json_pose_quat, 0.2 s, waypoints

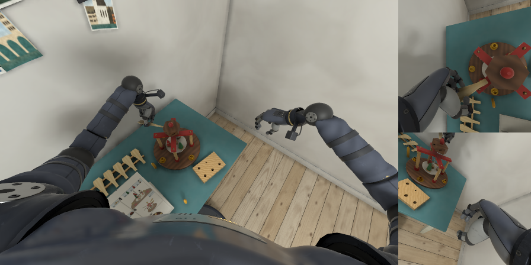R 520 -219 263, 5 -3 -100, 58 81 1, 30, tips 15 25 124, 24 69 125, 7 70 126, -9 40 65, -21 39 60. L 491 311 223, -56 -3 -83, -82 -8 56, 15, tips 17 -24 106, 17 -65 108, 6 -43 71, -10 -41 63, -21 -39 57. Base. Camera 119 11 817, 52 8 -85, 15 -99 0
{"right": {"position": [0.520, -0.219, 0.263], "rotation": [0.029, 0.306, 0.952, -0.004], "gripper": 0.030, "thumb": [0.015, 0.025, 0.124], "index": [0.024, 0.069, 0.125], "middle": [0.007, 0.070, 0.126], "ring": [-0.009, 0.040, 0.065], "little": [-0.021, 0.039, 0.060]}, "left": {"position": [0.491, 0.311, 0.223], "rotation": [0.211, 0.706, -0.644, -0.206], "gripper": 0.015, "thumb": [0.017, -0.024, 0.106], "index": [0.017, -0.065, 0.108], "middle": [0.006, -0.043, 0.071], "ring": [-0.010, -0.041, 0.063], "little": [-0.021, -0.039, 0.057]}, "base": [0.000, 0.000, 0.000]}

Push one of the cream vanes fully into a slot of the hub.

{"right": {"position": [0.520, -0.219, 0.264], "thumb": [0.015, 0.024, 0.125]}, "left": {"position": [0.490, 0.309, 0.221], "rotation": [0.219, 0.707, -0.643, -0.196], "gripper": 0.013, "thumb": [0.017, -0.025, 0.106], "index": [0.017, -0.064, 0.107], "middle": [0.006, -0.043, 0.072]}}
